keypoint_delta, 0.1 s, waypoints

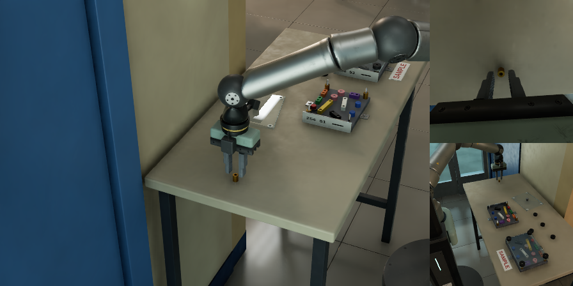R 25 1015 1359, 0 100 0, 88 0 -47, 26. Camera 1849, -1 57 82, 100 3 0

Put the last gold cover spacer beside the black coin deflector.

R500518501
